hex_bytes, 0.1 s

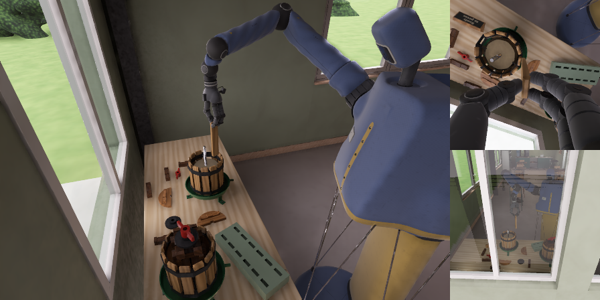R -75 555 1136, 1 100 -3, 63 -3 -78, 6, tips 0 -13 176, 15 15 177, -15 14 178. Base. Camera 1095, -2 54 84, 100 4 0

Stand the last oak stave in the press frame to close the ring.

8476DC7AB8117F78A4FFF800800800800800800800800800800800800
